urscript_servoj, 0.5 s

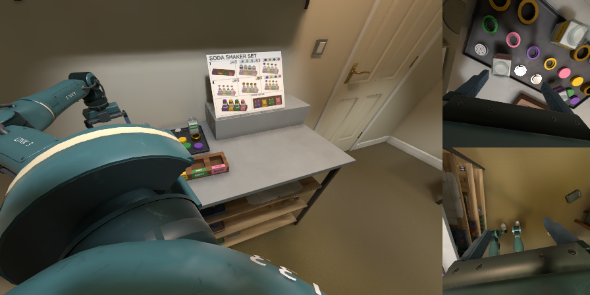R joints 114 39 -101 82 -72 97 -137, 516 -220 280, 0 0 -100, 0 -100 0, 110. L joints 90 126 -88 67 -89 92 -151, 26 755 150, 4 -2 -100, 100 -3 4, 110. Torso joints 371. Base. Head 54 40. Camera 80 69 509, 45 62 -64, 81 -59 0
servoj([1.9856, 0.6731, -1.7581, 1.4285, -1.2624, 1.6909, -2.3977]) # right
rq_move(0) # right
servoj([1.5775, 2.2045, -1.5284, 1.1718, -1.5524, 1.6106, -2.6302]) # left
rq_move(0) # left
set_torso([0.371])
set_base([0.000, 0.000, 0.0000])
set_head([0.9369, 0.6970])

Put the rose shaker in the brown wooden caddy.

servoj([1.9828, 0.6746, -1.7593, 1.4326, -1.2646, 1.6867, -2.3961]) # right
servoj([1.5830, 2.2453, -1.5331, 1.1481, -1.5784, 1.6093, -2.6526]) # left
set_torso([0.374])
set_base([0.000, 0.000, -0.0001])
set_head([0.9344, 0.6965])
